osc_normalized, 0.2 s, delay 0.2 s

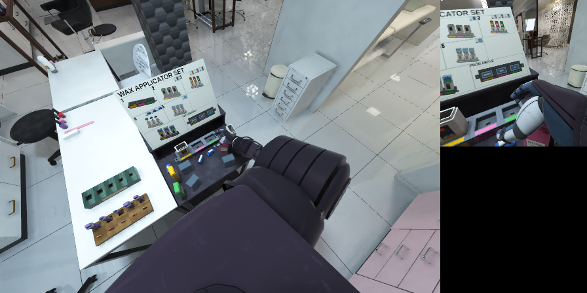R 399 -308 138, 55 50 -67, 67 -74 0, 60, tips 13 3 105, 20 75 106, 6 75 105, -9 33 56, -18 33 50. Base. Head -44 61. Camera 96 -49 783, 35 -33 -87, -69 -72 0

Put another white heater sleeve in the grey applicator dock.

[-0.179, -0.213, -0.023, 0.009, -0.007, -0.281, -0.49, 0.000, 0.000, 0.000, 0.000, 0.000, 0.000, 0.000, 0.000, 0.000, 0.000, 0.000, 0.000, 0.000, 0.000, 0.000, 0.000, 0.000, 0.000, 0.000, 0.000]
